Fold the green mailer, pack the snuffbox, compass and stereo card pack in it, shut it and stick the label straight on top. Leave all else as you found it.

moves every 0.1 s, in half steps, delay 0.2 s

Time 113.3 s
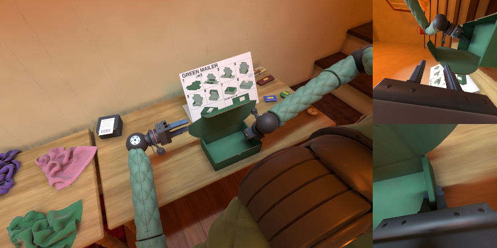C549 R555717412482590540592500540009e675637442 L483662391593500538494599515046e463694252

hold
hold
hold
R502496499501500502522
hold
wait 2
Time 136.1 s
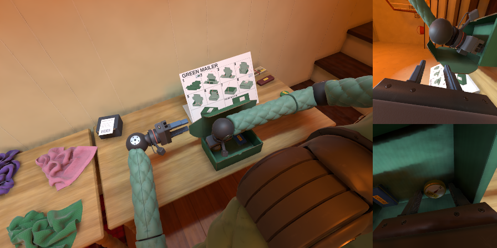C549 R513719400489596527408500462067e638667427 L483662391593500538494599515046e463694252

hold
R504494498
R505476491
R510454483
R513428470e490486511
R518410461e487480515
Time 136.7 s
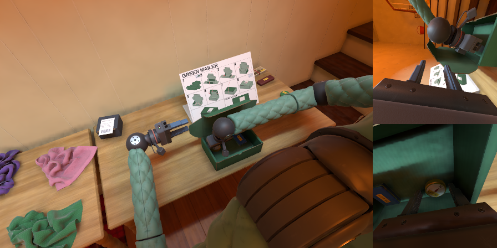C549 R514714398489596527408500462067e638666427 L483662391593500538494599515046e463694252

R522402462e485480515
R532410468500498500500e496480515
R555430486501490497500e529474522
R583452509500484496500e569464526
R605474525500478496500e606458527
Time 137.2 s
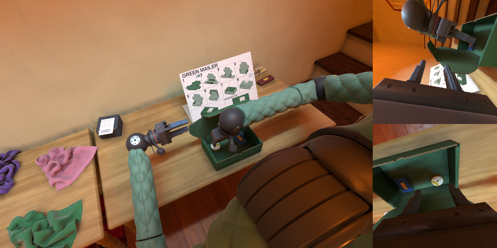C549 R522692390488596527409500459067e639661432 L483662391593500538494599515046e463693252

R614484535498476496500e626452523
R620486539499474494500e639444517
R617486538499474494500e637438509
R615488536499476494500e641434501
R616488540499476494500e645430490
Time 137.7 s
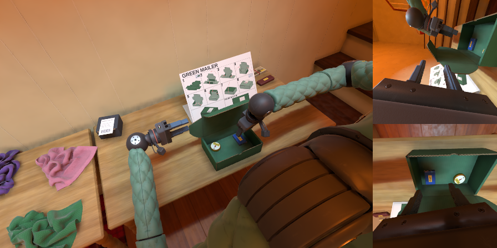C549 R551687399487596524420504440067e672647437 L484662391593500538493599515046e463693252

R610488545499474494500e639426482
R603490555499474494500e629424475
R587492568499476494500e610424477
R568494584500478496500
R555496598500476496500
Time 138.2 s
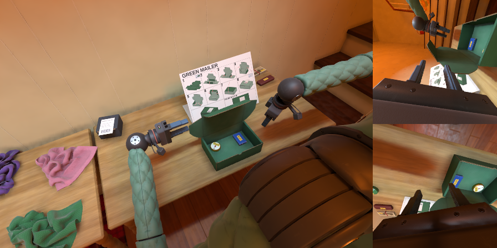C549 R578685414486597520437507423067e707628432 L484662391593500538493599515046e463693252

R548498603499476494500
R555498600499476494500
R568498590500476496500
R585500574500476496500
R596502563500476496500e565450458
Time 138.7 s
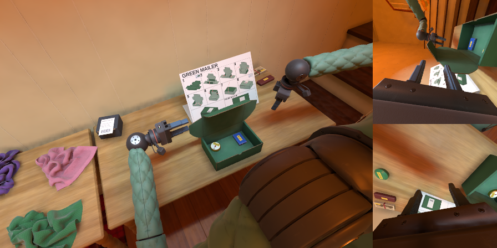C549 R594685440487598516456509411067e726613425 L484662391593500538493599515046e463694252

R597502560500474496500
R589502563500474496500
R575504570499474494500
R556506578501476493505
R533506588501474493500
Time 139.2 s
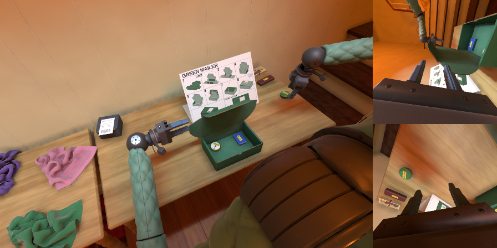C549 R617686458487598513478510403067e741602414 L484662391593501538493599515046e463694252

R512506595499474494508
R493506606500474496500e450514546
R479506610500476496504e437516556
R471506616502476495500e426518564
R466506616502474495504
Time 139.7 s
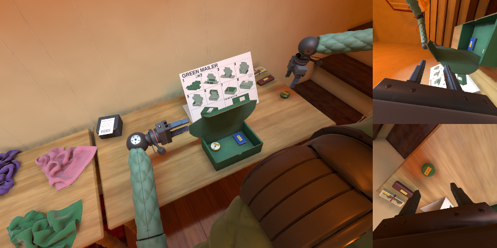C549 R620689485489599509502510400079e733603422 L484662391593501538493599515046e463693252

R466506616501474493500
R468506615501474493503
R468506615502474495500
R466506616502476495504e395516560
R465506614502476495500e388512559
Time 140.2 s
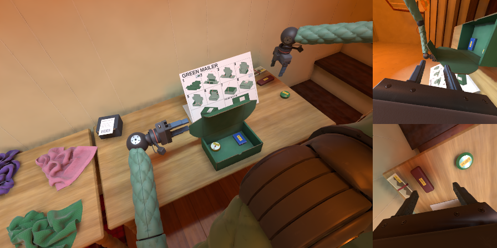C549 R611692517492599507526509404086e712608436 L484662391593501538493599515046e463694252

R467508613502476495504e382514555
R469512608502476495500
R473522591502480495500
R480542564503486497500
R488560536501492497500
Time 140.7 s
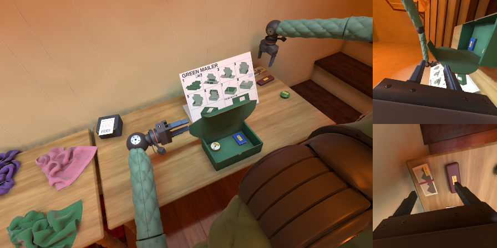C549 R603696546495600505547507412094e685612448 L484662391593500538493599515046e463694251

R495560513
R497544503
R502522499
R501506497
hold
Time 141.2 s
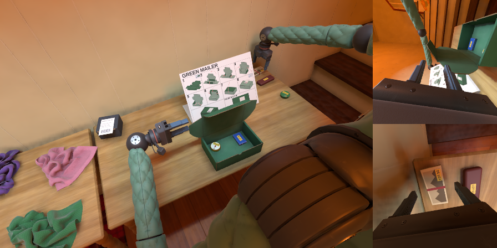C549 R601709552496600505550506414094e675618449 L484662391593500538493599515046e463693251

R498498496
hold
hold
R498496496
hold
R498496496
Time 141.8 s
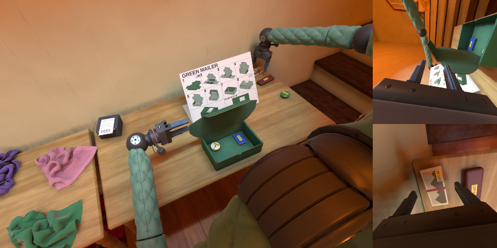C549 R601710552496600505550507414094e675619449 L484662391593500538493599515046e463694251

hold
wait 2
R498512496502498499497e470508507
R497528497502496499493
R496536500500496500500
R497536499
